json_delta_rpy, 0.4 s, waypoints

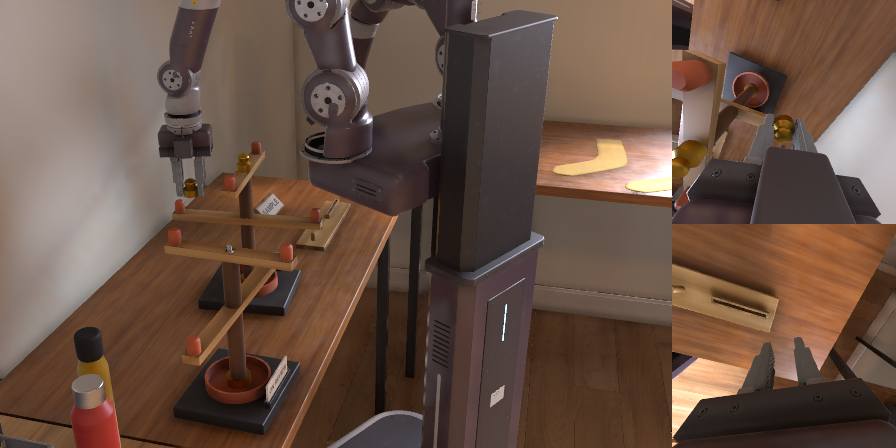R 448 -231 103, 0 0 -100, 85 -52 0, 30. L 306 343 258, 1 -1 -100, 67 74 -1, 29. Base. Camera -903 1137 856, 64 -63 -43, -70 -71 -1

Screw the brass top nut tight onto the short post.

{"right": {"position": {"x": -0.1, "y": 0.0, "z": 0.1}}, "left": {"position": {"x": -104.0, "y": 66.9, "z": 27.0}, "rotation": {"roll": 0.7, "pitch": 0.2, "yaw": 25.9}, "grip": 0.00}, "base": {"forward": -0.2, "left": -0.1, "turn_left": 0.0}}
